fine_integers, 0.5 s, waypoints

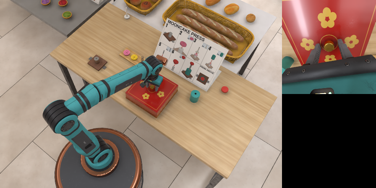R 437 -263 90, 0 0 -100, 21 98 0, 50. Base. Camera -411 -443 1536, 47 14 -87, 25 -97 -2
43653,-26282,9036,-3344,-31232,11,5000,0,0,0

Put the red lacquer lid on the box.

43493,-26149,12682,-3340,-31225,2,7184,-8,-8,-1
